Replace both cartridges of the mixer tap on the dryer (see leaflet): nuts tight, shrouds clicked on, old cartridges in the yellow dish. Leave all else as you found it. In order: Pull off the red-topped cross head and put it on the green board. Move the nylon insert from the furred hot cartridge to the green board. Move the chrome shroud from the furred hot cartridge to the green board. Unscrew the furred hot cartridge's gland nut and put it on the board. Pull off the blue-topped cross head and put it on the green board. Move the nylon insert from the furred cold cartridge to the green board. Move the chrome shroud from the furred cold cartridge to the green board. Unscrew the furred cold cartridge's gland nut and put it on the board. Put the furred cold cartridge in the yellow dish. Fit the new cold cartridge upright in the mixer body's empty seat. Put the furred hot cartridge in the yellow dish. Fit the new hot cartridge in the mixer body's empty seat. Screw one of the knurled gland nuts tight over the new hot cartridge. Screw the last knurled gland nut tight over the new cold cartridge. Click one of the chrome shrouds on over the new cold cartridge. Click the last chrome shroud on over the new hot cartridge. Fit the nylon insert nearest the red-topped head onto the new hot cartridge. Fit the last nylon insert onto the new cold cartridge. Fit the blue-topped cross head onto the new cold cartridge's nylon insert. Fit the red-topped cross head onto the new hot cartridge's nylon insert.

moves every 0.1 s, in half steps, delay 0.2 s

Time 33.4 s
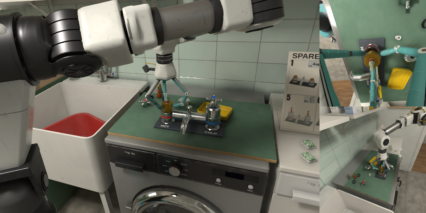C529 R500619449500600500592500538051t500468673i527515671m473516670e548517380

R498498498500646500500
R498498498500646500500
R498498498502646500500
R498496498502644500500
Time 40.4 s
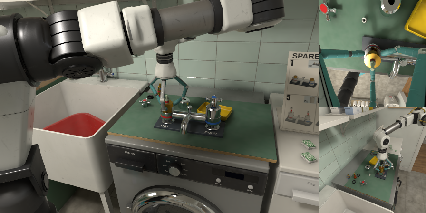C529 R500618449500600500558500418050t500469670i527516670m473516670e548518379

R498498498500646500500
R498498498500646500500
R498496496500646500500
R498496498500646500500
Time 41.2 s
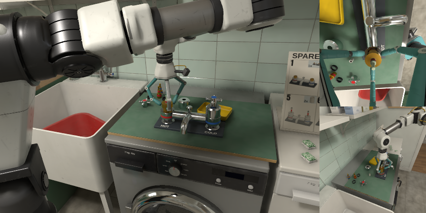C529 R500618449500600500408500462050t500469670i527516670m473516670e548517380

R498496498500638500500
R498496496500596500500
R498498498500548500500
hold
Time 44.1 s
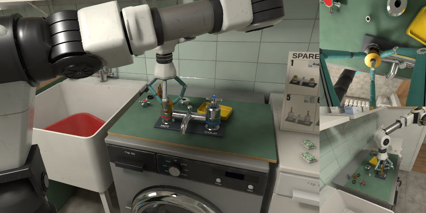C529 R500618449500600500592500462038t500475666i522514667m478512667e548517380

R498496500500354500500m509497496
R498496500500354500500
R498496500500354500500
R498496500500356500500e500500498
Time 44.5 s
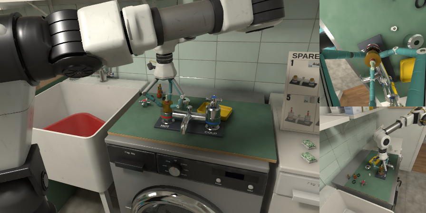C529 R500618449500600500587500549038t500475666i522513667m478512667e548517380

R498496500500364500500
R498496500500404500500
R498496498500450500500
hold
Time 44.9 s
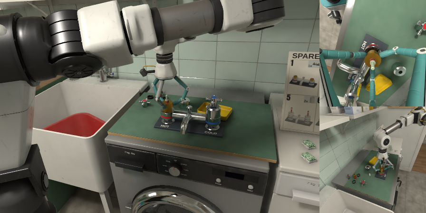C529 R500618449500600500521500598038t500475666i522513667m478512666e548517380

hold
hold
R496496500500504500500t500505498i495496498m507498497
R498496500500510500500t500502499i498499499m502499499
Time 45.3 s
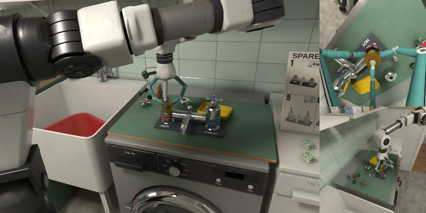C529 R500618449500600500508500600038t500475666i522513667m478512666e548517379

R498496500500522500500t500499500i500501500m499500500
R496496498500540500500t500499500i501501500m499501500
R496496498500578500500t500498500i501501500m498501500
R498496498500612500500t500498500i502501500m498501500e502504494
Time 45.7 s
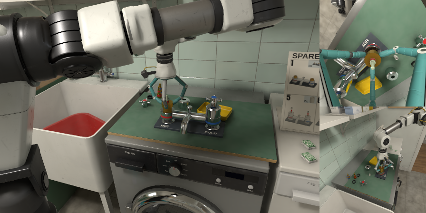C529 R500618449500600500520500598041t500473667i523513667m477513667e548517380

R498498498500636500500t500497503i503502502m497501501
R498498498500642500500t500498503i502502503m498501503
R498498498500644500500m498502503
R498496498500646500500i501500501
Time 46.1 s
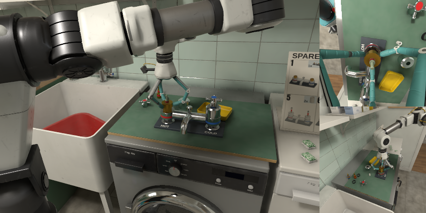C529 R500618449500600500581500558048t500469669i526515669m474514668e548518380

R498496496500646500500
R498496496500646500500t500499500
R498498498500646500500e502502494
R498498498502646500500
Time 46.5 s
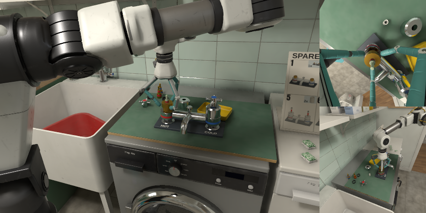C529 R500618449500600500596500473049t500469670i527515670m473515670e548517380

R498498498500646500500
R498496498500646500500
R496496498500646500500
R498496498500644500500
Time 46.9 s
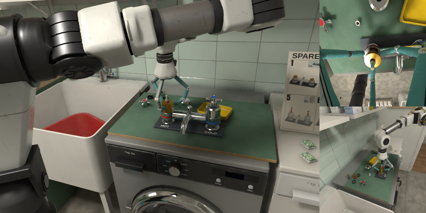C529 R500618449500600500538500408050t500469670i527515670m473515670e548517379

R498496498500644500500e502502494
R498496496500646500500
R498498498500646500500
R498498498500646500500
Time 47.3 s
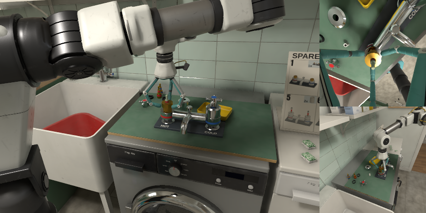C529 R500618449500600500452500412050t500469670i527515670m473515670e548517379

R498498498500646500500
R498496498500646500500
R498496498500646500500
R498496498500636500500e502504496
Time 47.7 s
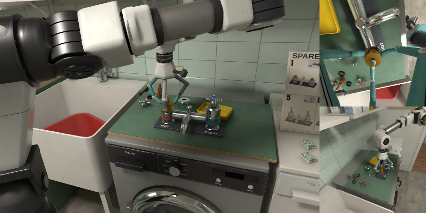C529 R500618449500600500401500483050t500469670i527515670m473515670e548517379

R498498498500596500500
hold
hold
hold
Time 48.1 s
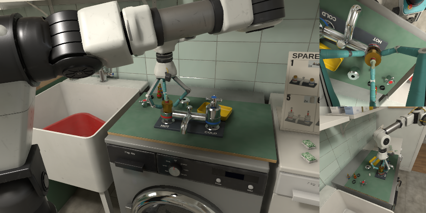C529 R500618449500600500411500545050t500469670i527515670m473515670e548518379

hold
R498496496500498500500t500503498i498499498m502499498
R498496496500496500500t500505498i496498498m504498498
R498496498500494500500t500505498i496498498m504498498
R496498498500490500500t500504499m503498499
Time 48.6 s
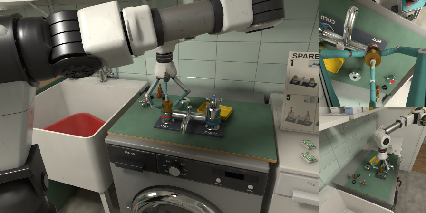C529 R500618449500600500411500545045t500471668i525514668m475515668e548518379

R498498498500480500500t500501500m505497500
R498498498500462500500m501500500
R498496498500426500500t500505497i494496497m506497497
R498496498500390500500t500510494i489493494m510495494
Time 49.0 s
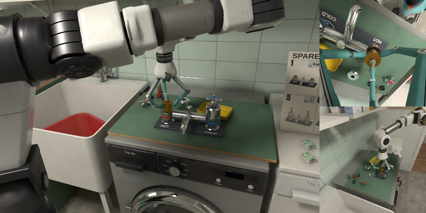C529 R500618449500600500406500534041t500473668i524514668m477513668e548517379

R498496498500366500500t500510495
R498494498500358500500i489493495m511494495
R498494498500354500500t500510495i488492494m512493494
R498494498502354500500t500511495i487492493m513492493e500502496
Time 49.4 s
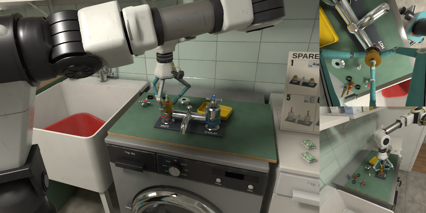C529 R500618449500600500407500462038t500475666i523513667m478513667e548517380

R498494498502354500500t500512495i486491493m514492493
R498494498502354500500
R498494498500354500500t500511495
R498492498500354498500
